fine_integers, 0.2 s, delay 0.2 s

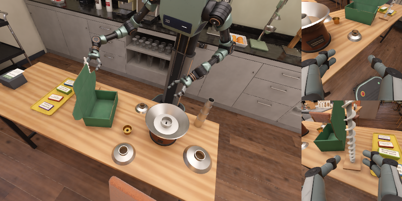R 602 -378 154, 68 56 -47, 63 -77 0, 54, tips 0 -36 146, 12 35 147, -12 35 147. L 337 195 125, 73 -37 -58, -45 -89 0, 80, tips 0 49 146, 12 -47 147, -12 -47 147. Base. Camera 1076 516 814, -58 -39 -72, -63 77 9
60176,-37848,15441,-22939,-8167,-13686,5350,0,-3608,14572,1151,3452,14684,-1151,3452,14684,33724,19456,12470,25426,-6113,13211,7958,0,4923,14611,1152,-4744,14687,-1151,-4744,14687,0,0,0

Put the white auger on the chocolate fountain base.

61185,-37073,14684,-22931,-8157,-13692,5250,0,-3395,14571,1151,3271,14686,-1151,3271,14686,33713,19447,12409,25426,-6108,13210,7996,0,4952,14609,1151,-4751,14684,-1151,-4751,14684,-1,0,0
